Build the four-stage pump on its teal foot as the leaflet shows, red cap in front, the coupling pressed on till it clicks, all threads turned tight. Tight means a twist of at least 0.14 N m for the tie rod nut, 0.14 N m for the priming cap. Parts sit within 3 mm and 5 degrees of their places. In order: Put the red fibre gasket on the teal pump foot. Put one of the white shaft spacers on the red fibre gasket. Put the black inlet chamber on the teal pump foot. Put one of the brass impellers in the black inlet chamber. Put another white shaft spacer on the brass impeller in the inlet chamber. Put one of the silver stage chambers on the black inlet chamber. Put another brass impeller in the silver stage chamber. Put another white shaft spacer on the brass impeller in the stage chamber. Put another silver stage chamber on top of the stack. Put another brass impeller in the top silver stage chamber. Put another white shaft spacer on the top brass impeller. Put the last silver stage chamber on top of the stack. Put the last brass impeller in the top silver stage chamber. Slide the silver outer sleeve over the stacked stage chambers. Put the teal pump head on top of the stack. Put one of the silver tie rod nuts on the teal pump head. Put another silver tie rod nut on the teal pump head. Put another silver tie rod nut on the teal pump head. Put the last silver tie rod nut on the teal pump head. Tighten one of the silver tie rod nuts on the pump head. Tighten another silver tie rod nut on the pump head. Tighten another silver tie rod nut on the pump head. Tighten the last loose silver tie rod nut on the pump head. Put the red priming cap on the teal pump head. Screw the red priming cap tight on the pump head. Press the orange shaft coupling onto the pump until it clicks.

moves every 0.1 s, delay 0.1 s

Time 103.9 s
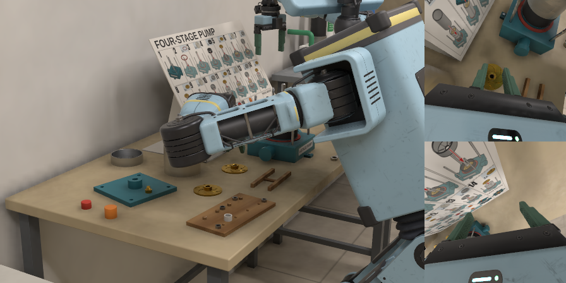C518 R549598815500600500577500564102e617567786 L516646690522574563594500467033e485605580

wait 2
L500505500
L500512499
L500520499500499500500
L500524499
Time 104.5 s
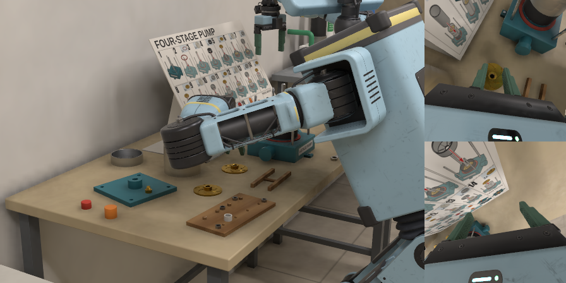C518 R549598815500600500577500564102e617567786 L516647690522574563595500467033e485607580

L500520500
L500513500500500500467
L500506500
hold
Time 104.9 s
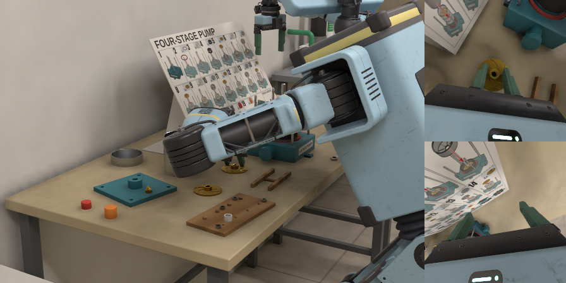C518 R549598815500600500577500564102e617567786 L516656690521574563595500468033e486611580

hold
L500499500
L500493500
L502483501e496489503
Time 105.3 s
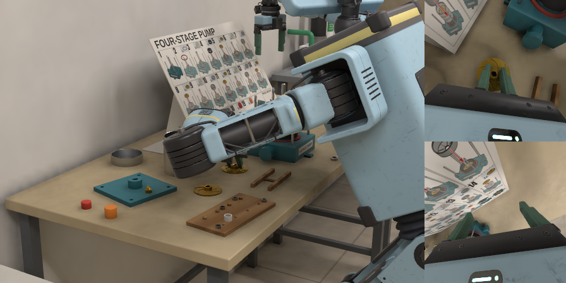C518 R549598815500600500577500564102e617567786 L516657690521575563595500468021e486611580

L508470508500502500500
L516459515500503500500
L523453520500504500500
L527451524500505500500e492478537
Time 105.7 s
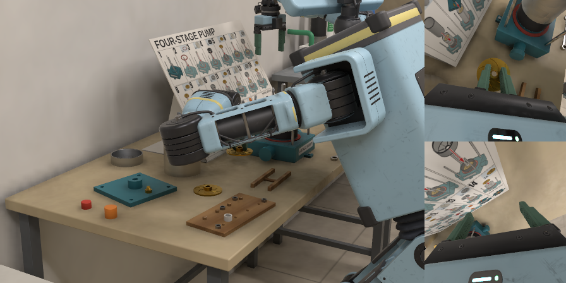C518 R549598815500600500577500564102e617567786 L521642694523575562594500465021e484606585

L529450526500506500500e494474542
L529450526500506500500e497473543
L530450525501505500500e501472543
L529451525501505500500e504471541
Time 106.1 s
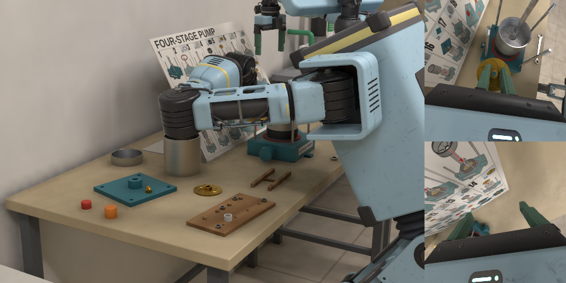C518 R549598815500600500577500564102e617567786 L532623704528575560591500458021e481595603

L527454523501505499500e507473538
L524459521500504499500e509475534
L517470515500503500500
L510482509501502500500
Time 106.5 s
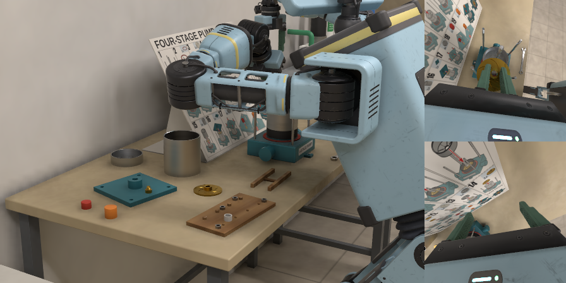C518 R549598815500600500577500564102e617567786 L545601715533575558587499451021e484583621

L505492504501501500500
L501497501
hold
hold
hold
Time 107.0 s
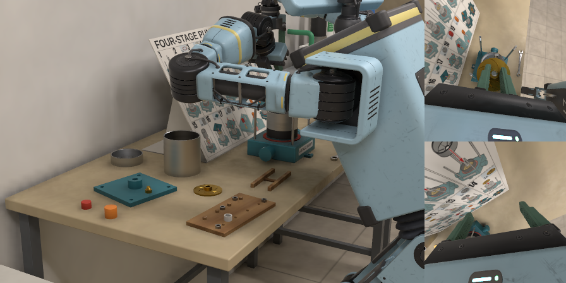C518 R549598815500600500577500564102e617566786 L547598717534574558587500450021e486580624

L504501506
L509503514
L514504523
L517505528
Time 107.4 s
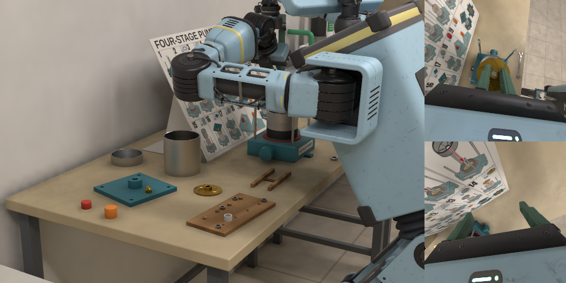C518 R549598814500600500577500564102e617566786 L549599720534574558587500450021e487580628

L513509521
L507512511
L502516503
L500522500
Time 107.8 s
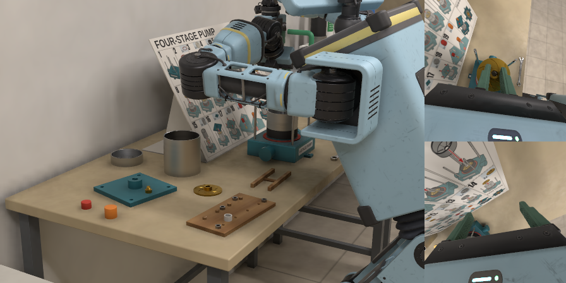C518 R549598815500600500577500564102e617566786 L554604729534574558587500450021e491581637

L500534500
L500545500e498523496
L500543499
L501533499
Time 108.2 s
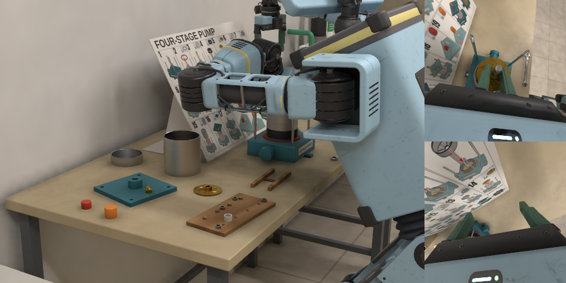C518 R549598815500600500577500564102e617567786 L554620729534574558587500450021e490589636

L501522499
L500513499
L500505499
hold
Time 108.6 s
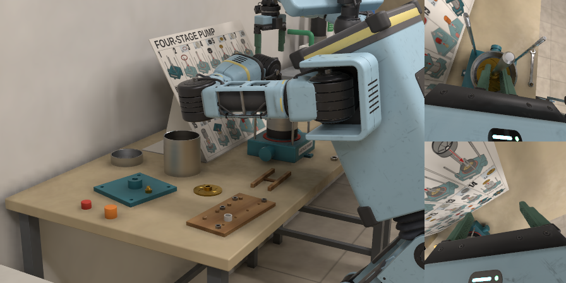C518 R549598815500600500577500564102e617567786 L554628729534574558587500450021e491596635

hold
L501502500499500500510
L501502500499500500509
L500501500500500500500
hold
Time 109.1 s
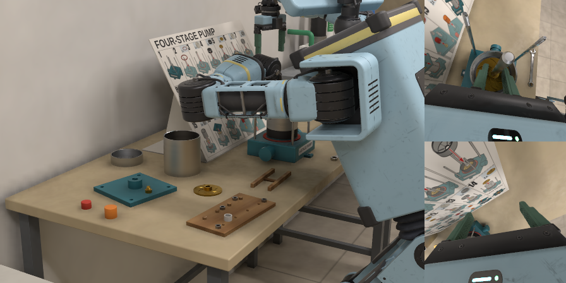C518 R549598815500600500577500564102e617567786 L554629729534574558587500450030e491596635

L498497497
L496492493
L491480486
L485468476
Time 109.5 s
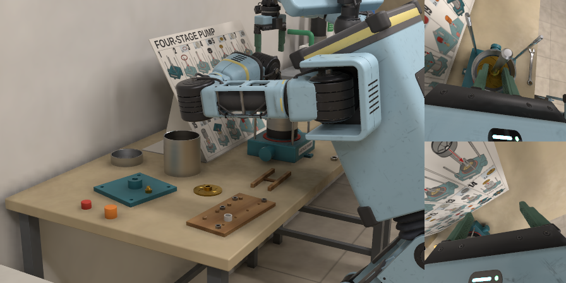C518 R549598815500600500577500564102e617567786 L554627727534574558587500450030e490595633

L482460469
L480458465e487476466
L480468461500503500500e488483460
L481485454500507500500
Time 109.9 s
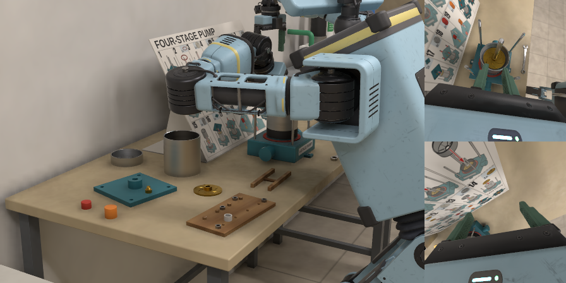C518 R549598815500600500577500564102e617567786 L546611715533574558587500450030e484586621

L482502447499510499500
L482513442499511499500
L483518439500512500500
L483519439500513500500
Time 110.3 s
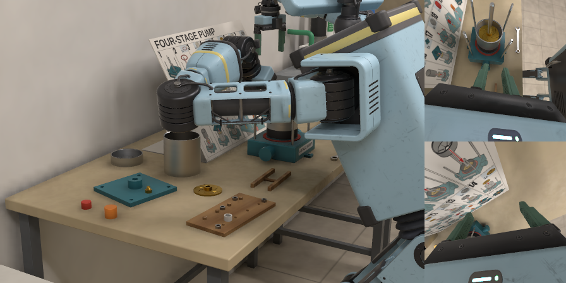C518 R549598815500600500577500564102e617567786 L538610692541574554580500440030e481590597

L482519439499513500500e513512433
L482519439499513500500e519507434
L483519438499513500500e524503437
L482519438499513499500e529500441
